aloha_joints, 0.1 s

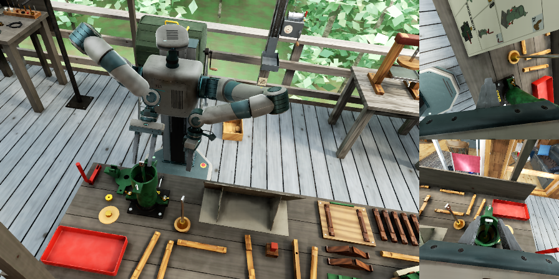R joints 144 8 -124 112 -94 57 103, 635 11 321, 71 0 -71, 0 -100 1, 50. L joints 127 43 -118 136 -93 67 -8, 508 182 165, 34 -5 -94, 93 -14 34, 0. Torso joints 608. Base. Camera 1307 310 1206, -69 -4 -72, -14 99 8
[2.213, 0.746, -2.064, 2.365, -1.624, 1.164, -0.132, 0.00, 2.515, 0.134, -2.159, 1.954, -1.640, 0.991, 1.791, 0.39, 0.608, 0.000, 0.000, 0.000]

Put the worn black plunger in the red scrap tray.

[2.215, 0.746, -2.063, 2.365, -1.621, 1.165, -0.134, 0.00, 2.512, 0.131, -2.161, 1.953, -1.645, 0.989, 1.794, 0.39, 0.606, 0.000, 0.000, 0.000]
